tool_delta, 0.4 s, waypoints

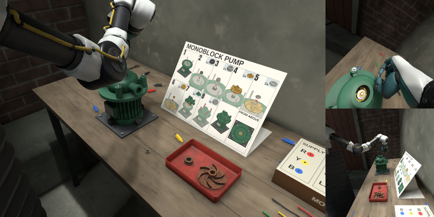R -174 360 855, -14 98 -12, -65 0 76, 2, tips 18 34 106, 19 57 109, 6 45 63, -10 43 56, -22 42 51. Base. Camera 592, -1 57 82, 100 1 0

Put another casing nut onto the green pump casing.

R465508516502499489498t500506497i501494496m500500501r500500500l500500500
